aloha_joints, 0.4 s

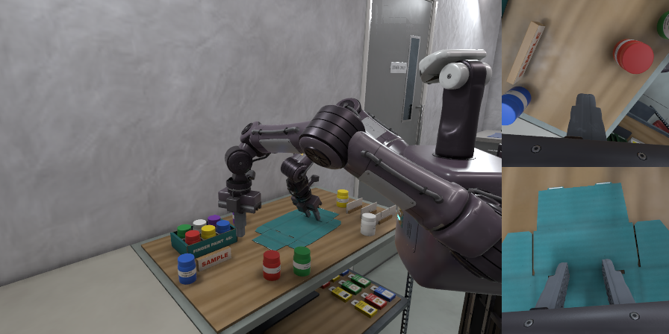R joints -43 135 14 110 -78 12 76, 354 -467 25, -30 -44 -85, -83 56 0, 38. L joints 124 -6 -123 64 -73 46 52, 553 -25 158, 0 0 -100, -97 25 0, 0. Torso joints 685. Base. Camera 355 728 553, 20 -94 -26, -98 -21 -2
[2.169, -0.102, -2.143, 1.115, -1.273, 0.800, 0.911, 0.00, -0.752, 2.363, 0.253, 1.914, -1.353, 0.215, 1.328, 0.35, 0.685, 0.000, 0.000, 0.000]

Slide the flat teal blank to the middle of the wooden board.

[2.174, -0.106, -2.144, 1.110, -1.277, 0.806, 0.908, 0.00, -0.760, 2.447, 0.338, 2.081, -1.337, 0.327, 1.628, 0.31, 0.682, 0.000, 0.000, 0.000]
